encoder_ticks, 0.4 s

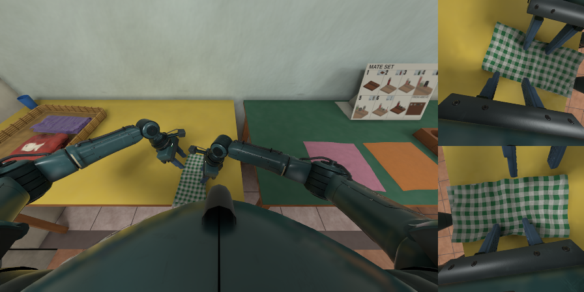R joints 49 12 -77 80 60 -66 -29, 424 69 16, 0 38 -93, 100 3 1, 47. L joints 53 43 -72 87 82 -66 -54, 476 161 49, 0 -39 -92, -100 1 -1, 48. Torso joints 445. Base. Head 0 50. Camera 106 0 588, 64 0 -77, 0 -100 0
2604,2184,1177,2963,2733,1293,1713,47,2650,2537,1227,3040,2982,1303,1436,48,445,0,0,2048,2048,2616

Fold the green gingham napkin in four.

2592,2197,1169,3000,2720,1290,1728,48,2650,2536,1227,3040,2982,1303,1436,48,444,0,0,2048,2048,2614
